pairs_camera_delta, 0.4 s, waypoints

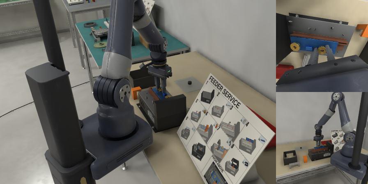R 110 -16 1381, 10 87 48, -68 -30 67, 27. Base. Camera 1629, -10 -87 -48

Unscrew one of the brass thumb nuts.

position x=+1 y=-1 z=+0 rotation rx=+0.0 ry=+0.4 rz=+0.2 grip=+15 | base forward=+0 left=+0 turn_left=+0.0
